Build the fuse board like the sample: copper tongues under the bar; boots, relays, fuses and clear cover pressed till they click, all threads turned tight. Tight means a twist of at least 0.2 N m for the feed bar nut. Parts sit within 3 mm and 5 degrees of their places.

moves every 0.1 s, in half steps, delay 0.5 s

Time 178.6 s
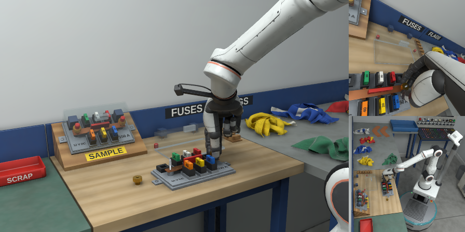C515 R526591486500600499512501599013t517548676i534581678m508583677r486561580l469560572e576478376

Rt500499500i500501500m500501500
Rt500499500i500502500m500501500
Rt501499500i500502500m500502500
Rt501499500i500503500m500502500
Rt503496500i499507500m500505499r500498503l500499502
Rt505495500m501506499r500497509l501497508
Rt504497500m501504500r500499507l500498505
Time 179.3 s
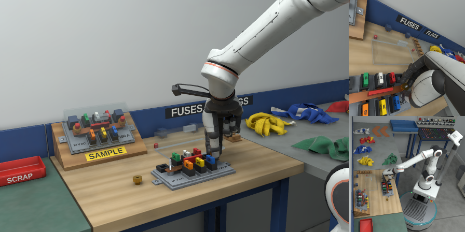C515 R526591486500600500514500599015t516546676i535582678m508584678r486561580l469560572e576478376

Rt502500500r500499504l501496505
R502498500500496500500r500500503l501498504
R502500500500490500500m500499500
R500500498498480500500t501501500r500500503
R500498498498468500500r500500503l501500502
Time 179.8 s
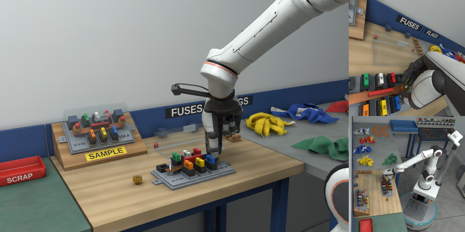C515 R526591486500600500515501599026t519542676i534589678m508590677r486558583l469558575e576478376

R502498498500460500500r500500503l500500502
R502498498500460502500l500500502
R502500500500464502500r500499502l500501502
R502498502502468502500
R502498500500470502500
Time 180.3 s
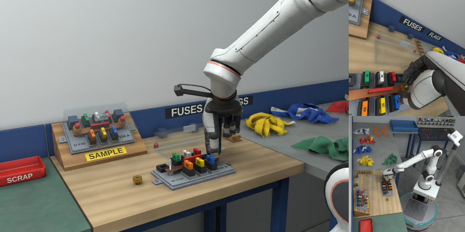C515 R526591486500600499507501600027t521542676i534590678m509591678r486558590l470555582e577478375

R502498498500472500500
R500500500500472500500
R500500500500470502500
R500498500500468502500
R502500500498466500500
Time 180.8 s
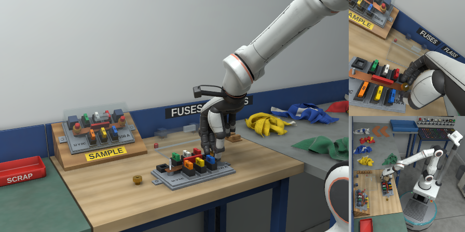C515 R526591486500600499471501596027t521542676i534590678m509591678r486557594l470555585e578478373

R502500500498466500500
R500500500500474502500
R500500498500488502500
hold
hold
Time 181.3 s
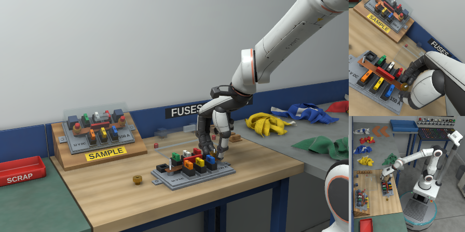C515 R526591486500600499445501584027t521542676i534590678m509591678r486557594l470556585e577478375

Rt500502500i500497500m500497500
Rt500504500i500495500m500496500
Rm500495500
Rt500503500i500495500m500495500
Rt500503500i500495500m500495500
